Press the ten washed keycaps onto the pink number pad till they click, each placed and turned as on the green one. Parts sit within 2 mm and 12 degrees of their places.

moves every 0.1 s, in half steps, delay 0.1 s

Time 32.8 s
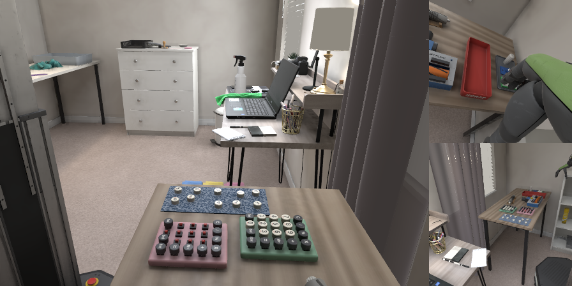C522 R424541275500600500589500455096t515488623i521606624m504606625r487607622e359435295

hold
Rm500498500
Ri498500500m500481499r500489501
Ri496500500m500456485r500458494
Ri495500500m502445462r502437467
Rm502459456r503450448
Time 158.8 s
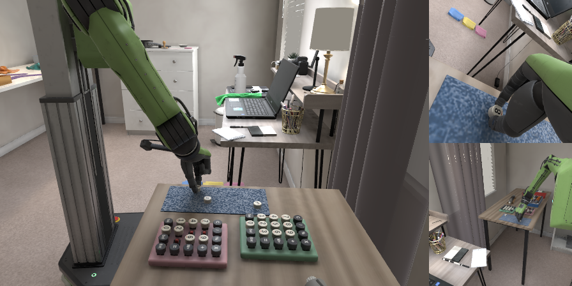C522 R489602430511599500530497595007t515531624i516560626m507544565r490542557e442493408

R524488511505530503500m500501498r500501499
R532494515498538500500
R535498518494544499500
R531502517493550496500
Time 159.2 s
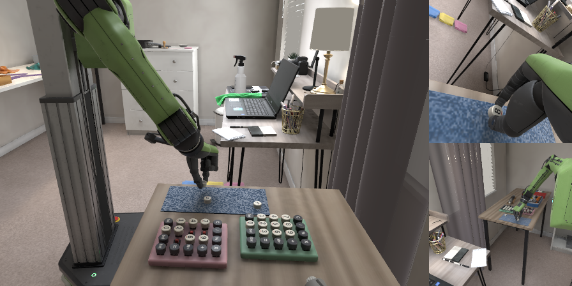C522 R494600432510600500548495587007t515531624i516560626m507545563r490542556e439494407

R526502514491554496500
R516502512489558496500
R507500508487560495500
R492500500484560497500
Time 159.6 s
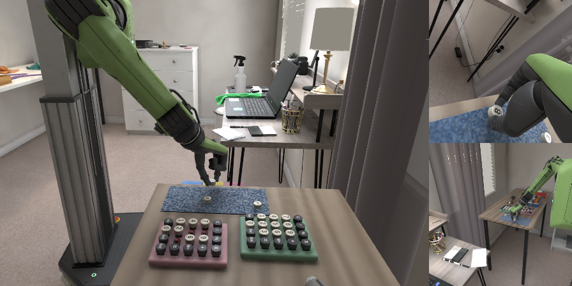C522 R500600435509599488582499557007t515531624i516560626m507545562r490543556e435496406

R479498493486560497500
R468498489490558498500
R462498486493556496500
R459500483495550497500
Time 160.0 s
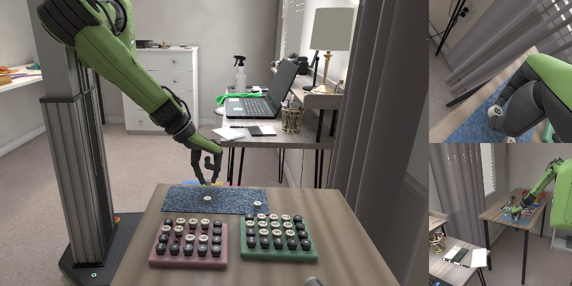C522 R494600433503597477599501517007t515531624i516560626m507545562r490543556e431499405

R459502481496546499500
R463506480502540498500
R471512483507534497500
R480518489511524496500
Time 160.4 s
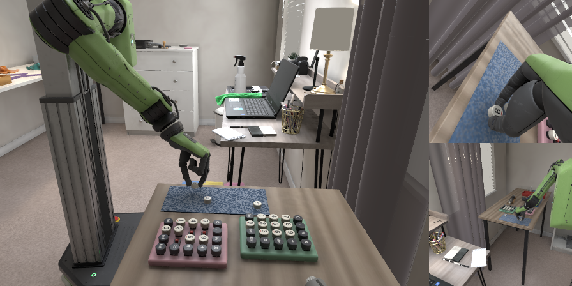C522 R486601429498597477599499484007t515531624i516560626m507545562r490543556e426502404

R491520494513516497500
R498514498513510499500
R500508498508506500500
R502504500504502499500
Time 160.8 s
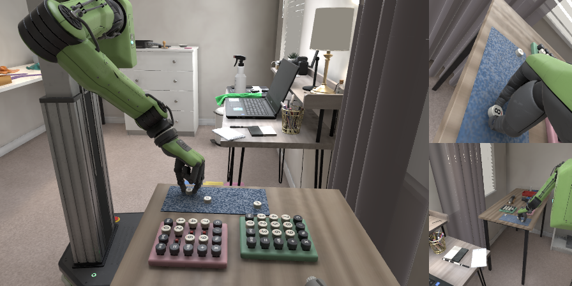C522 R484604428497599486596499473007t515531624i516560626m507545562r490543556e424504404

hold
hold
hold
Rt502508498i501492498
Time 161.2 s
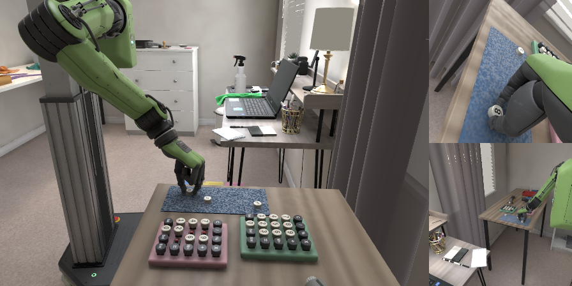C522 R484605428498599488596499472007t515530624i516560626m507545562r490543556e423505404

Rt500503499i500498499
Rt500499500i500501500
Rt500498500i500503500
Rt500497500i500504500
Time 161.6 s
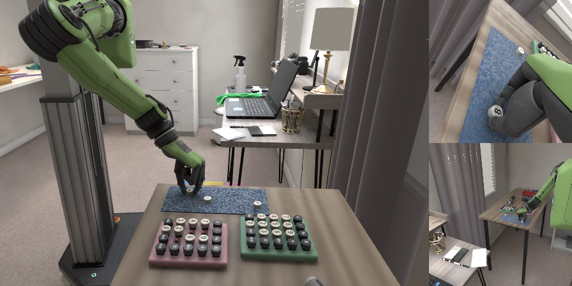C522 R484605428498599488596499472009t515529624i516561626m507545562r490543556e424505404

Rt500495500i499506500m500500501
Rt500493500i499508500m500500502r500498505
Rt500493500i499508500m500498507r500497506
Rm500500506r500498506
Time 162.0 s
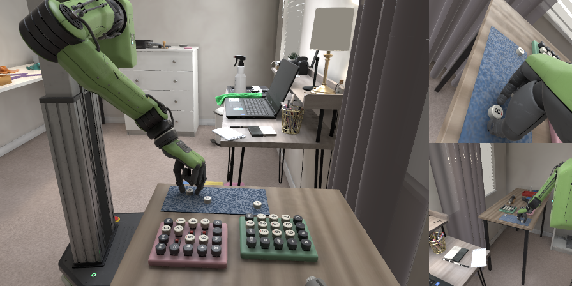C522 R484605428498599488596499472017t515525624i515568625m507545564r490541558e424505404

Rt501496501i500503500m500500506r500500505
Rt500500501i501500500m500500506r500500505
Rt501506499i501494499m500499504r500500502
Rt501510498i501489498m500500499r500501498
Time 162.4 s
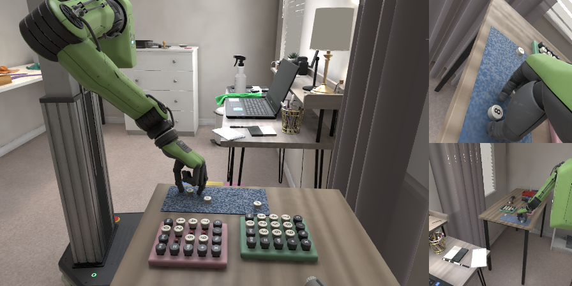C522 R484605428497599488596499472019t515523624i516570625m507543573r490540566e424504404

Rt501513497i501488497m500500497r500500497
Ri501492498m500500497r500500497
R500498500t499494502i499507502m499500502r500500503
R500494500t499492502i498508502e502492500
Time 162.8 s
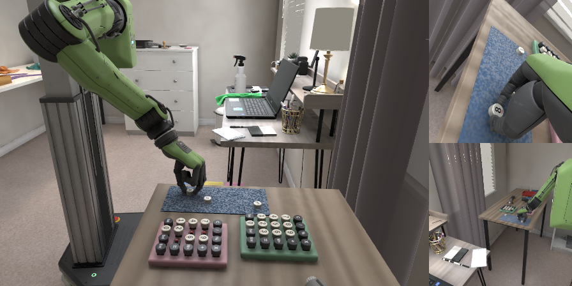C522 R484605428498599488596499472007t515531623i516563624m507543570r490540562e424505404

R500486500t499492502i498508502m500500502r500500503e502486500
R500486500t500497500i499502500m500500502e500486500
Rt501500500i500499500e498494500
hold
